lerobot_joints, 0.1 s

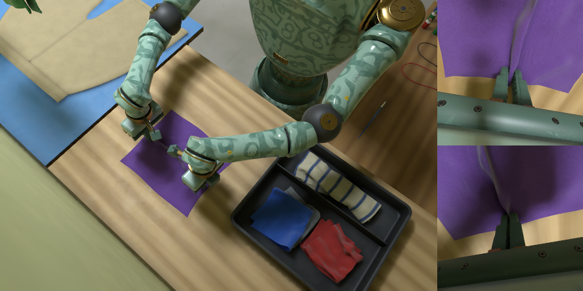R joints 77 10 -50 57 94 -124 -12, 643 -131 14, 0 3 -100, 100 -2 0, 2. L joints 87 7 -72 50 103 -111 -15, 647 92 14, 0 1 -100, -100 2 0, 9. Torso joints 213. Base. Camera 855 307 933, -32 -26 -91, -65 76 1
{"right_j1.pos": 77.1, "right_j2.pos": 10.5, "right_j3.pos": -50.5, "right_j4.pos": 57.5, "right_j5.pos": 93.6, "right_j6.pos": -124.2, "right_j7.pos": -11.6, "right_grip.pos": 2, "left_j1.pos": 87.3, "left_j2.pos": 7.4, "left_j3.pos": -72.5, "left_j4.pos": 50.1, "left_j5.pos": 103.2, "left_j6.pos": -111.1, "left_j7.pos": -15.3, "left_grip.pos": 8, "t1.pos": 213.5, "forward.pos": 0.0, "left.pos": 0.0, "turn_left.pos": 0.0}

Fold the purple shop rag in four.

{"right_j1.pos": 76.8, "right_j2.pos": 10.5, "right_j3.pos": -50.5, "right_j4.pos": 57.3, "right_j5.pos": 93.5, "right_j6.pos": -123.9, "right_j7.pos": -11.9, "right_grip.pos": 1, "left_j1.pos": 87.1, "left_j2.pos": 7.3, "left_j3.pos": -72.5, "left_j4.pos": 49.8, "left_j5.pos": 103.1, "left_j6.pos": -110.8, "left_j7.pos": -15.6, "left_grip.pos": 4, "t1.pos": 213.0, "forward.pos": 0.0, "left.pos": 0.0, "turn_left.pos": 0.0}
